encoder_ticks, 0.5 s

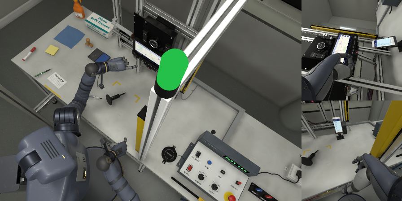R joints 62 10 -90 134 -153 89 -59, 281 138 152, -20 53 -82, 98 16 -14, 59, tips 15 -4 125, 15 97 126, 6 44 74, -10 40 66, -22 39 60. L joints -4 31 61 134 -129 75 133, 388 556 311, 54 59 -60, -84 32 -44, 0, tips 33 -78 94, 29 -110 121, 5 -40 64, -10 -37 59, -22 -37 54. Torso joints 698. Camera 345 -106 1317, 13 38 -92, 99 -15 8
2753,2159,1023,3578,304,3063,1373,59,15,-4,125,15,97,126,6,44,74,-10,40,66,-22,39,60,1997,2397,2745,3572,582,2903,3559,0,33,-78,94,29,-110,121,5,-40,64,-10,-37,59,-22,-37,54,698

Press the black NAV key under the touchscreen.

2754,2158,1023,3578,305,3064,1373,59,15,-3,125,15,97,126,6,44,75,-10,40,66,-21,39,60,2013,2400,2735,3563,557,2901,3580,0,33,-78,95,29,-110,121,5,-40,64,-10,-37,59,-21,-37,55,697
